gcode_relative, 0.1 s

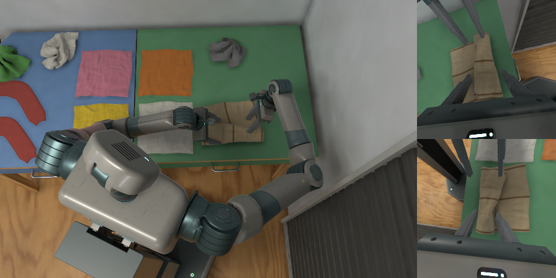R 579 -175 921, -30 24 -92, 89 43 -18, 55. L 495 -64 913, 33 -40 -85, -89 -43 -14, 90. Base. Camera -28 -256 2357, 31 14 -94, 42 -91 1

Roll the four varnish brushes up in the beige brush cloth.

T1 G91 G1 X-1.6 Y-2.7 Z2.5 A0.7 B-1.2 C0.5 S55.0
T2 G91 G1 X2.9 Y-2.6 Z-2.9 A0.3 B1.1 C0.5 S93.5
